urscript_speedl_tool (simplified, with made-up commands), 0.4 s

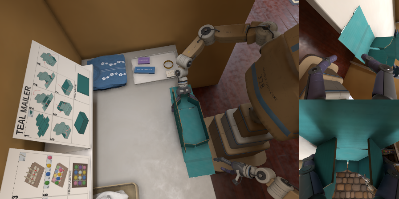R 138 1116 497, 12 64 -76, 99 0 15, 126, tips 0 -86 138, 0 86 138. L 291 1114 153, -62 72 31, -54 -68 50, 64, tips 0 40 146, 0 -40 147. Base. Camera 1942, -8 89 46, 100 9 0

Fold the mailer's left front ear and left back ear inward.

right: speedl(in_tool([0.000, 0.001, 0.000, -0.01, 0.00, -0.01]), a=5)
right: rq_move(0)
right: set_thumb([0.000, 0.000, 0.000])
right: set_index([0.000, 0.000, 0.000])
left: speedl(in_tool([-0.025, -0.090, 0.039, -0.01, 0.39, 0.50]), a=5)
left: rq_move(125)
left: set_thumb([0.000, 0.000, 0.000])
left: set_index([0.000, 0.000, 0.000])
set_base([0.000, 0.000, 0.000])
